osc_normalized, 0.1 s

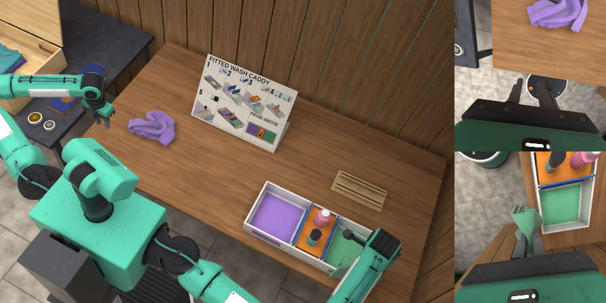R 348 -736 254, 0 1 -100, 100 -1 0, 13. L 421 309 236, -1 -1 -100, 0 -100 1, 32. Base. Camera -264 -488 1562, 51 21 -84, 46 -89 6

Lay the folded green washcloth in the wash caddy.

[-0.003, -0.002, -0.117, 0.000, 0.000, 0.000, 0.87, 0.000, 0.000, 0.000, 0.000, 0.000, 0.000, 0.42, 0.000, 0.000, 0.000]
